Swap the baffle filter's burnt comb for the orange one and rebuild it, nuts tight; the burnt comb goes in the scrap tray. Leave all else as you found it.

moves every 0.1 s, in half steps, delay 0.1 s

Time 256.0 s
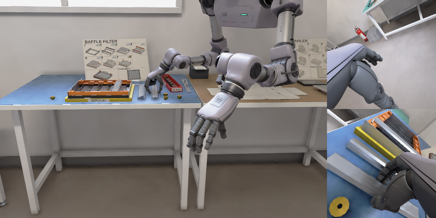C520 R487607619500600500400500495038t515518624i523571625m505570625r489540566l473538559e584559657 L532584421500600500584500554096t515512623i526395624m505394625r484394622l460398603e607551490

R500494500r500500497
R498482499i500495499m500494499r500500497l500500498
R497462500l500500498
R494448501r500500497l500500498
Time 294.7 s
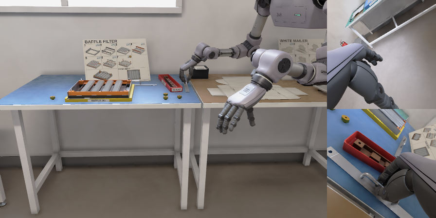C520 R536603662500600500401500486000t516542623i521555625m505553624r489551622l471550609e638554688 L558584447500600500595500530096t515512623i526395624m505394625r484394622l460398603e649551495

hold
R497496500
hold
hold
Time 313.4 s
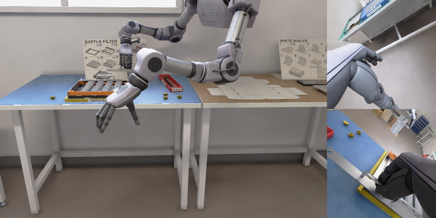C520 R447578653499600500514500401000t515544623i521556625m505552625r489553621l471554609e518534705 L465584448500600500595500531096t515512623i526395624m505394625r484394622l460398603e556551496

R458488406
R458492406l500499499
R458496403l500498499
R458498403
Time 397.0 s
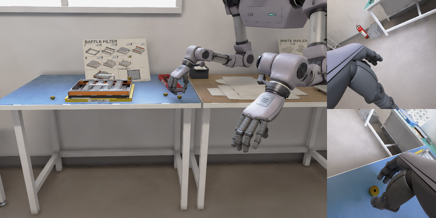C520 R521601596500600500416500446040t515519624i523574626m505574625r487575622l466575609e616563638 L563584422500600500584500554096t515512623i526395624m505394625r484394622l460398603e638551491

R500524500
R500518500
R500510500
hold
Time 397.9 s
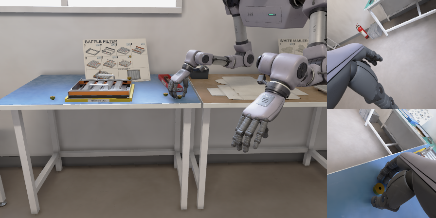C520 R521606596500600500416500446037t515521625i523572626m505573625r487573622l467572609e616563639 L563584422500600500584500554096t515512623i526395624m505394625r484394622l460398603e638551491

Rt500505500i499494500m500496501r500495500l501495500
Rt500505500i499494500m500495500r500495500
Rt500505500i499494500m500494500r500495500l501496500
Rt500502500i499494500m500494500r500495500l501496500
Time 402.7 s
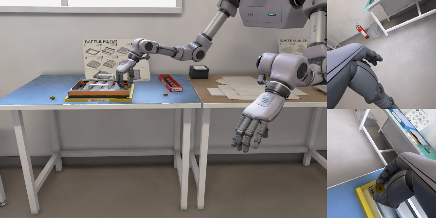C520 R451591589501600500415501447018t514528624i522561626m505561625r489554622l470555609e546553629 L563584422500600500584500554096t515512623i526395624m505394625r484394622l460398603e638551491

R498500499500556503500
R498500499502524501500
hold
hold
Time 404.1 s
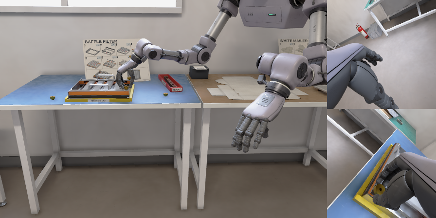C520 R451591589500600500401500487026t513524625i522565626m505565625r488559622l469560609e550554621 L563584422500600500584500554096t515512623i526395624m505394625r484394622l460398603e638551491

Rt501498500r499511500
Rl498508500
Rl499503500
hold
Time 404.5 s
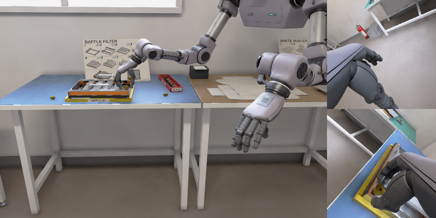C520 R451591589500600500401500487041t515518625i523575626m505574625r487573622l466574609e550554621 L563584422500600500584500554096t515512623i526395624m505394625r484394622l460398603e638551491

R499502494
R502502471
R508500446
R530498450
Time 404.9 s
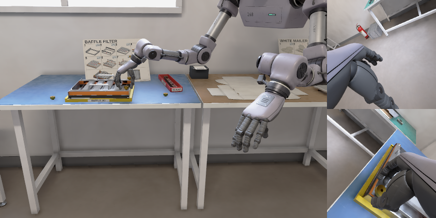C520 R451591587500600500401500487041t515519625i523575626m505574625r487574622l466575609e550554619 L563584422500600500584500554096t515512623i526395624m505394625r484394622l460398603e638551491

R546500475
R535504524
R506502562
R491502588
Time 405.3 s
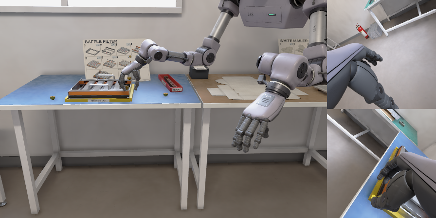C520 R457591581500600499401500487041t515519625i523575626m505574625r486580622l466575609e556556616 L563584422500600500584500554096t515512623i526395624m505394625r484394622l460398603e639551491

R488504586r501491499
R474506548m500492499
R461504496i499492499r500499500
R471496436i500497499m500499500r500501500
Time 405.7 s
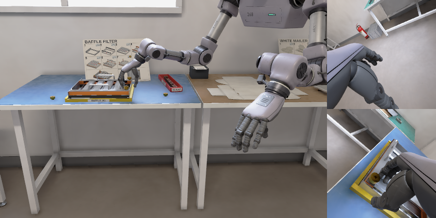C520 R454592596500600500401500486042t515519625i523577626m505575625r487574622l466575609e553557627 L563584422500600500584500554096t515512623i526395624m505394625r484394622l460398603e638551491

R501498406m500501500
R538502426m500501500
R554502468i500501500
R535502524
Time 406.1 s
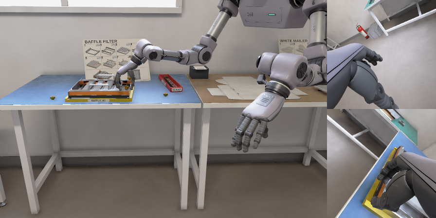C520 R453591581500600500401500487040t515519625i523574625m505574625r487575622l466575609e552554615 L562584421500600500584500554096t515512623i526395624m505394625r484394622l460398603e638551491

R506500562
R491502588r501494499
R488504586r501490499
R474506548m500491498r500497500
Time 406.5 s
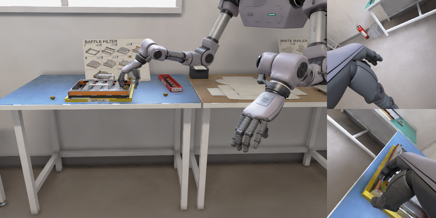C520 R456591588499600500401499486044t515519625i523575625m505582627r487577622l466575609e555557623 L562584421500600500584500554096t515512623i526395624m505394625r484394622l460398603e639551491

R461504498i499492500
R471498438m500499500r500501500
R499498404i500499500r500501500
R536500422
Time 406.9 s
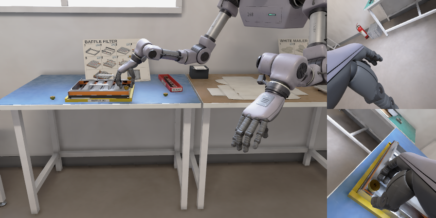C520 R450591590500600500401500487040t515519625i523574626m505573625r487574622l466575609e550554622 L562584422500600500584500554096t515512623i526395624m505394625r484394622l460398603e639551491

R554500468m500501500
R536502525
R506502562
R490504587
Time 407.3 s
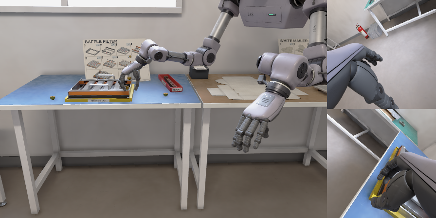C520 R458591581500600499401500486040t515519625i523574625m505574625r486581622l466575609e556556616 L563584422500600500584500554096t515512623i526395624m505394625r484394622l460398603e639551491

R488504586r501490499
R474504548m500492499r500497499
R460504500
R470498440m500499500r500501500
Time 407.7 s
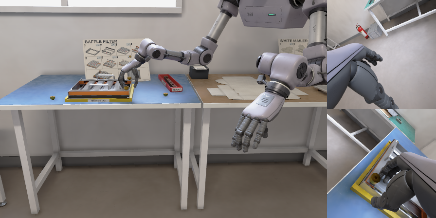C520 R454592595500600500401500486042t515519625i523576626m505575625r487573621l466575609e553557627 L563584422500600500584500554096t515512623i526395624m505394625r484394622l460398603e638551491

R501498406
R538500423
R552502467
R534502525
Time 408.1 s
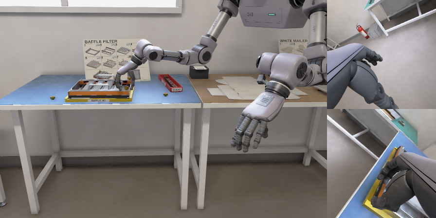C520 R453591580500600500401500487040t515519625i523574625m505574625r487574621l466575609e552554615 L562584421500600500584500554096t515512623i526395624m505394625r484394622l460398603e638551491

R506500562
R491502586
R488504586r501490499
R474506548r500497500
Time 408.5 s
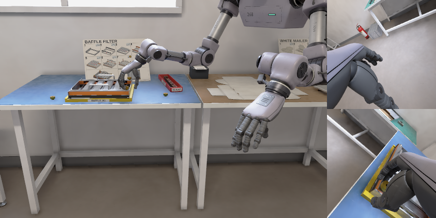C520 R456591589499600500401499486044t515519625i523574625m505582627r487576622l466575609e555557623 L562584421500600500584500554096t515512623i526395624m505394625r484394622l460398603e639551491

R460506500r500499500
R471498438r500501500
R501496406
R538500423r500501500
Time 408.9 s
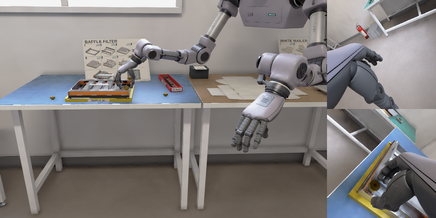C520 R450592590500600500401500487040t515519625i523574625m505574625r487574622l466575609e550554622 L562584422500600500584500554096t515512623i526395624m505394625r484394622l460398603e639551491

R552502467
R535502524
R506500562
R490502587
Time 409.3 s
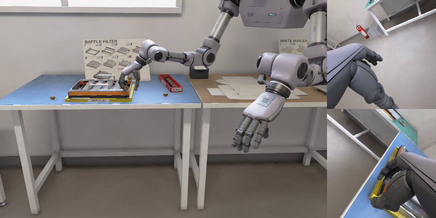C520 R458591581500600499401500486040t515519625i523574625m505574625r486581622l466575609e556556616 L563584422500600500584500554096t515512623i526395624m505394625r484394622l460398603e639551491

R488504586r501490499
R474506548r500497500
R460506500
R471498438r500501500
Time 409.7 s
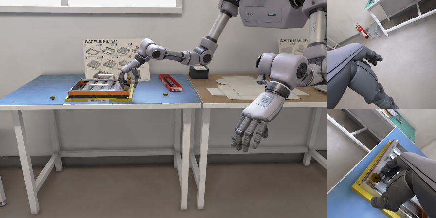C520 R454592595500600500401500486042t515519625i523576626m505575625r487573622l466575609e553557627 L563584422500600500584500554096t515512623i526395624m505394625r484394622l460398603e638551491

R501496406
R538500423
R554502465
R535502524
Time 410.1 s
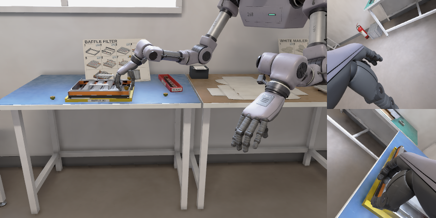C520 R453591580500600500401500487040t515519625i523574625m505574625r487574622l466575609e552554615 L562584421500600500584500554096t515512623i526395624m505394625r484394622l460398603e638551491

R506500562
R490502587
R488504586r501490499
R474506551m500492498r500497500
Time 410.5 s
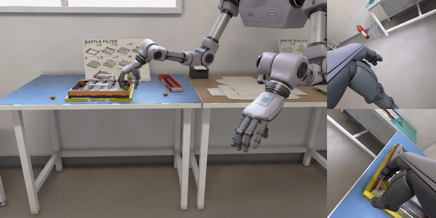C520 R456591588499600500401499486044t515519625i523574625m505582627r487577622l466575609e555557622 L562584421500600500584500554096t515512623i526395624m505394625r484394622l460398603e639551491

R461504498
R470498437r500501500
R501498406m500500501
R536502425
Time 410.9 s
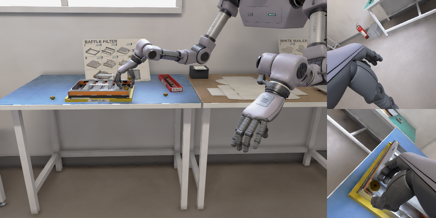C520 R450592590500600500401500487040t515519625i523574625m505574625r487574622l466575609e550554622 L562584422500600500584500554096t515512623i526395624m505394625r484394622l460398603e639551491

R554502468
R535502524
R506500562
R490502587
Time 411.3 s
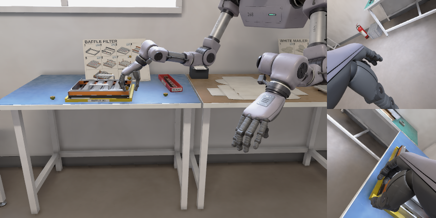C520 R458592581500600499401500486040t515519625i523574625m505574626r486581622l466575609e556556616 L563584422500600500584500554096t515512623i526395624m505394625r484394622l460398603e639551491

R490504587r501490499
R476506549m500492498r500497500
R461504498m500498499r500499500
R470496437r500501500
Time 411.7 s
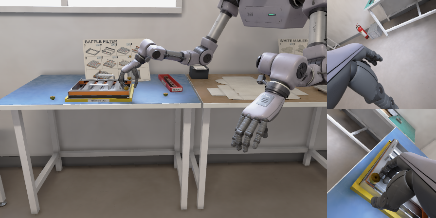C520 R454592595500600500401500486041t515519625i523576626m505574626r487573622l466575609e553557627 L563584422500600500584500554096t515512623i526395624m505394625r484394622l460398603e638551491

R495496406
R510502433r500501500
R508502473
hold
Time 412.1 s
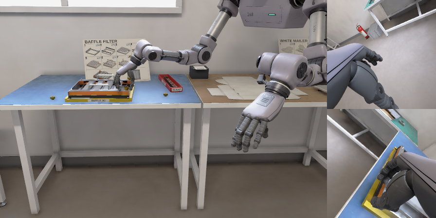C520 R451592581501600500401500487040t515519625i523574625m505574625r487574622l466575609e550553615 L563584421500600500584500554096t515512623i526395624m505394625r484394622l460398603e638551491

hold
R525500494
R548502493
R538502523
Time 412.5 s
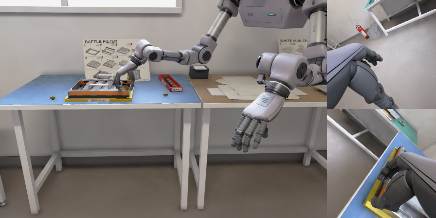C520 R453592581500600500401500487040t515519625i523574625m505574625r487574622l466575609e552554614 L562584422500600500584500554096t515512623i526395624m505394625r484394622l460398603e638551491

R507502560
R490502587
R488504586r501491499
R474506548m500493499r500497500
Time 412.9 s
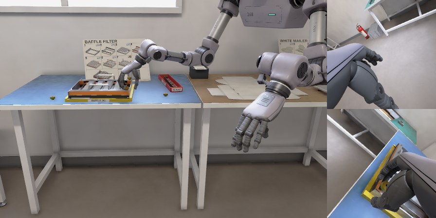C520 R456591589499600500401499486044t515519625i523574625m505581626r487576622l466575609e555557623 L562584421500600500584500554096t515512623i526395624m505394625r484394622l460398603e639551491

R461504498r500499500
R470496437r500501500
R501496406
R538502423
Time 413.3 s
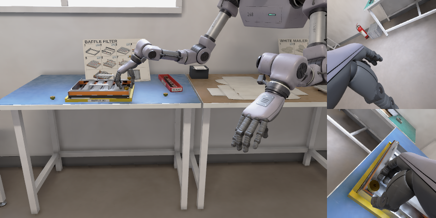C520 R450592590500600500401500487040t515519625i523574625m505574625r487574622l466575609e549554622 L562584422500600500584500554096t515512623i526395624m505394625r484394622l460398603e639551491

R554504468
R535502524
R504500561
R490502587m500501500
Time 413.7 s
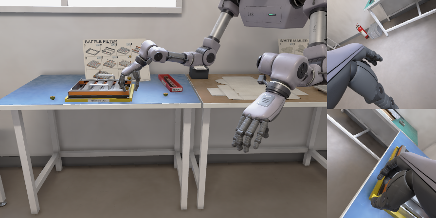C520 R457592581500600499401500486040t515519625i523574625m505574625r486580622l466575609e556556616 L563584422500600500584500554096t515512623i526395624m505394625r484394622l460398603e639551491

R488504586r501491499
R474504551m500492499r500497500
R459502504r500499500
R470496467m500499500r500501500
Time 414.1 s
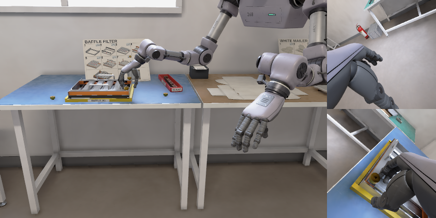C520 R454592596500600500401500486042t515519625i523576625m505575625r487573622l466575609e553557627 L563584422500600500584500554096t515512623i526395624m505394625r484394622l460398603e638551491

R494498461
R510502477m500501500
hold
hold
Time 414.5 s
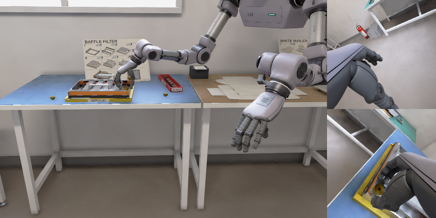C520 R451592589500600500401500487040t515519625i523574625m505574626r487574622l466575609e550554621 L563584422500600500584500554096t515512623i526395624m505394625r484394622l460398603e638551491

hold
hold
hold
hold
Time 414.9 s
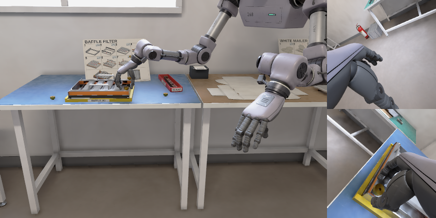C520 R451592589500600500401500487040t515519625i523574625m505574626r487574622l466575609e550554621 L563584422500600500584500554096t515512623i526395624m505394625r484394622l460398603e638551491

R500500500
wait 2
Rt500504500i500497500m500496500r500497500l501496500
Rt500506500i500495500m500494500r500495500l501495500
Rl501495500
Rt500505500i500495500m500494500r500495500l501495500
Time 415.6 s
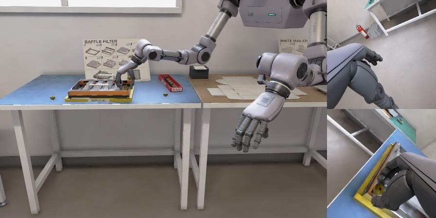C520 R451592589500600500401500487034t515522625i523571625m505571626r487572622l467572609e550555621 L563584422500600500584500554096t515512623i526395624m505394625r484394622l460398603e638551491

Rt500505500i500495500m500494500r500495500l501495500
Rt500505500i500495500m500494500r500495500l501495500
Rt500500499i500495500m500494500r500495500l501495500
R500500500i500495500m500494500r500495500l501495500
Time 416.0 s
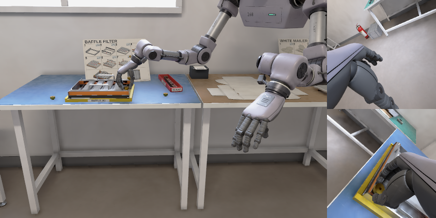C520 R451592589500600500401500487023t515526625i522565625m505564626r488566622l468566609e550555621 L563584422500600500584500554096t515512623i526395624m505394625r484394622l460398603e638551491

Ri500495500m500497500r500495500l501495500
Ri500499500r500495500l501495500
Rt502517496i499493497m500495497r501494500l501496500
Rt503531490i499486495m500491496
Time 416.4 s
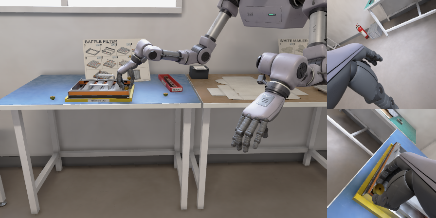C520 R451592589500600500401500487021t515525624i522562626m505561626r488560622l469559609e550555621 L562584422500600500584500554096t515512623i526395624m505394625r484394622l460398603e638551491

Rt504535486i499482493m500489495
Rt504530489i499484494
R499500502500508500500t505531488i499482493m500487495r500499500l500498500
R499500502500522500500t505529489i499483494m500488495
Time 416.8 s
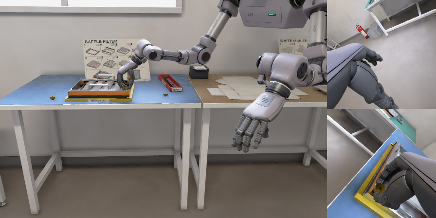C520 R451592589500600500401500487017t514529624i522561625m505561626r489555622l470557609e550555621 L563584422500600500584500554096t515512623i526395624m505394625r484394622l460398603e639551491

R499500502500532500500t505533486i498481492m500487494
R499500502500536500500t506537483i498479491m500486493
R499500502500536500500t507539482m500485493
R500500503502536501500i498479491
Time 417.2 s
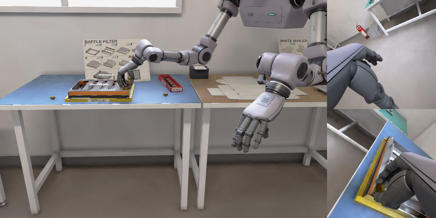C520 R451592589500600499400500507017t513529624i522561625m505561626r489554622l470555609e551554618 L563584422500600500584500554096t515512623i526395624m505394625r484394622l460398603e638551491

R500500503502536501500
R500500503500536500500
R499500502501536498500
R499500502501536498500t511538482i498478490
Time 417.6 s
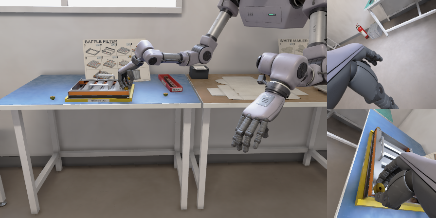C520 R451592589499600499405500532016t511530624i522561625m505560626r489554622l470555609e550553613 L563584422500600500584500554096t515512623i526395624m505394625r484394622l460398603e638551491

R499500502500536500500
R499500502500536500500
R500500500500536500500
R500500500500536500500
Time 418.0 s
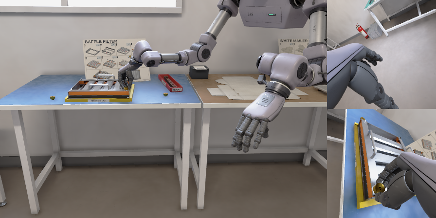C520 R451592590500600500417500556016t511529624i522561625m505560626r489554622l470555609e547549608 L563584422500600500584500554096t515512623i526395624m505394625r484394622l460398603e638551491

R500500500500536500500t512539482
R502500501501536498500
R502500501501530498500
hold
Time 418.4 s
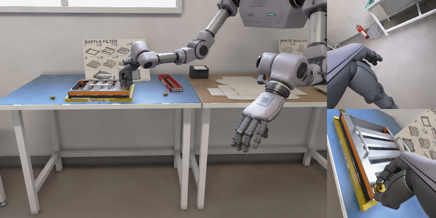C520 R451592589500600500434500575016t513530624i522560625m505561626r489554622l470555609e543545603 L563584422500600500584500554096t515512623i526395624m505394625r484394622l460398603e638551491

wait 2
Rt506521493i499489496m500492496
Rt499500500i500499500m500499500
Rt500499500i500501500m500501500r500501500l500501500
hold
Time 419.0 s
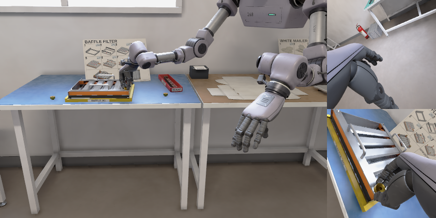C520 R451592589500600500439500579018t513529624i522561625m505562626r489554622l470555609e542543602 L562584422500600500584500554096t515512623i526395624m505394625r484394622l460398603e638551491

Rt501500500i500501500m500501500r500502500l500502500
Rr500502500l500502500
Rt500496499i500504499m500505499r499506500l499505500
Rt501494500i501509500m500508499r499511500l498507500
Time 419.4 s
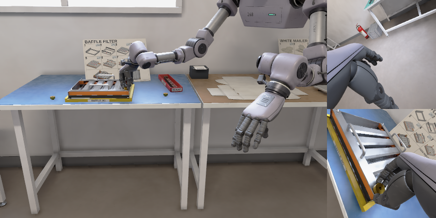C520 R451592589500600500439500579022t513527624i522563626m505564627r488557622l470557609e542543602 L563584422500600500584500554096t515512623i526395624m505394625r484394622l460398603e638551491

Rt502492500i501513500m500510499r499516500l497512500
Ri501509501l498510500
Rt501497500i500503500r499508500l498511500
hold
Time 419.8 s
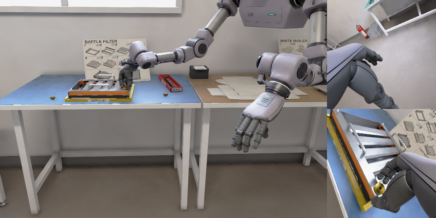C520 R451592589500600500439500579041t515519624i523575626m505574625r487572622l467570609e542543602 L563584422500600500584500554096t515512623i526395624m505394625r484394622l460398603e638551491

R500494500
R500482500t500501501
R502462501
R504444501500498500500t500501500
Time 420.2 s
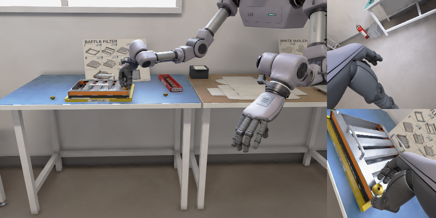C520 R451590590500600500439500579041t515519624i523575625m505574625r487575622l466575609e542543602 L563584422500600500584500554096t515512623i526395624m505394625r484394622l460398603e638551491

R524444508500488500500
R557460520500476500500
R581482528500468500500
R586496529501464498500
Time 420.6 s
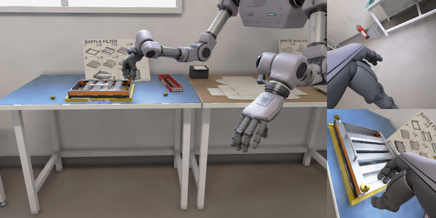C520 R459579592499600500430500571040t515520624i523575625m505574625r487575622l466575609e548549605 L562584422500600500584500554096t515512623i526395624m505394625r484394622l460398603e638551491

R580500527501464498500
R575500526500464500500
R575502526498464499500
R575506526500464497500
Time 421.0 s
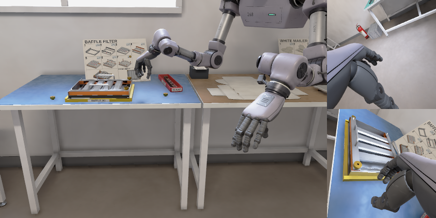C520 R476579598499600500414499550040t515520624i523575625m505574625r487575622l466575609e566560614 L562584422500600500584500554096t515512623i526395624m505394625r484394622l460398603e638551491

R571510526501464498500
R571514526500464500500
R569526524500464500500
R568538523501466498500
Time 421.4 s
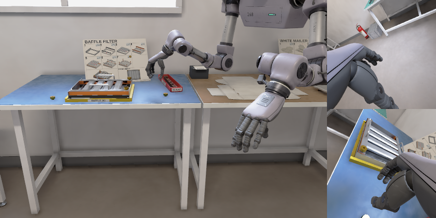C520 R491581603499600500403499526040t515520624i523575625m505574625r487575622l466575609e582565624 L563584422500600500584500554096t515512623i526395624m505394625r484394622l460398603e638551491

R557552520500466497500
R542564514498468499500
R527564510498474499500
R514552505500482500500
